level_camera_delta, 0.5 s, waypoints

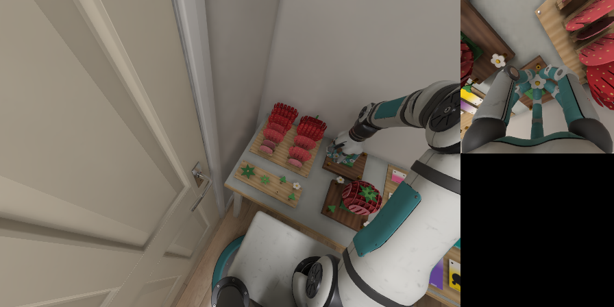R 452 723 402, -1 100 -1, 49 1 87, 24, tips 0 -19 147, 19 -6 147, 12 17 147, -12 17 147, -19 -6 146. Base. Camera 831, 0 87 50, 100 0 0

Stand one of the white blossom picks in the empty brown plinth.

R505518504500501499485t500505498i493502497m496494497r504494497l506502497
